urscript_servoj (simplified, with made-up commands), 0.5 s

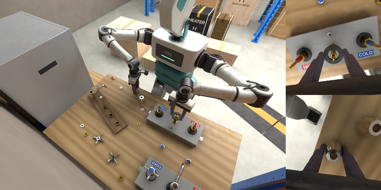R joints 106 41 -116 133 -91 71 158, 313 -148 18, 0 0 -100, 93 37 0, 47. L joints 111 60 -101 124 -77 90 -113, 364 239 122, 0 0 -100, 6 -100 0, 54. Torso joints 341. Base. Camera 820 395 870, -46 -43 -78, -66 75 -3
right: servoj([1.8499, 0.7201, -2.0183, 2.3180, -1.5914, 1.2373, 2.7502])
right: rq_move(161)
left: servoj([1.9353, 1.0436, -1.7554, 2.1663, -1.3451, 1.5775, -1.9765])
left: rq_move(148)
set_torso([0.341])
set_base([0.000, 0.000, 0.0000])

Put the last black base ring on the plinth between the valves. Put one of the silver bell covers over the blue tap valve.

right: servoj([1.8521, 0.7208, -2.0166, 2.3187, -1.5880, 1.2388, 2.7495])
right: rq_move(183)
left: servoj([1.8562, 1.0455, -1.8481, 2.1912, -1.4704, 1.4638, -1.9626])
left: rq_move(169)
set_base([0.000, 0.000, 0.0003])
